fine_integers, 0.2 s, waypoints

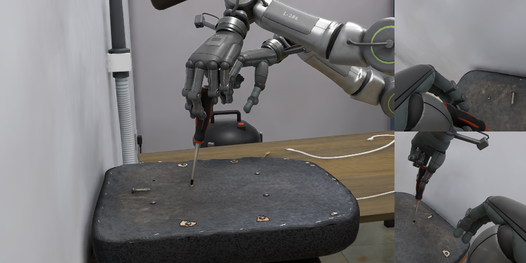R 828 -82 374, 27 41 -87, 70 54 47, 44, tips 18 24 148, 28 86 149, 8 86 149, -12 48 79, -26 47 71. L 875 168 407, 8 6 -100, -37 -92 -9, 22, tips 16 -35 148, 28 -74 149, 7 -76 149, -12 -51 67, -26 -50 61. Camera 677 1450 672, 16 -96 -23, -99 -15 -4
82849,-8235,37417,12629,26924,7727,4420,1798,2446,14779,2829,8646,14868,758,8645,14911,-1156,4810,7855,-2558,4661,7114,87491,16769,40685,-30065,5899,-979,2193,1648,-3509,14758,2813,-7379,14893,723,-7584,14911,-1201,-5102,6694,-2611,-4959,6055

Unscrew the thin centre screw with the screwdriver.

82872,-8243,37393,12631,26924,7712,4428,1785,2427,14779,2827,8650,14866,761,8708,14837,-1159,4818,7785,-2536,4662,7117,87730,17389,40141,-29490,8516,-922,2225,1648,-3508,14658,2825,-7447,14874,723,-7684,14911,-1216,-5132,6685,-2563,-4960,6044
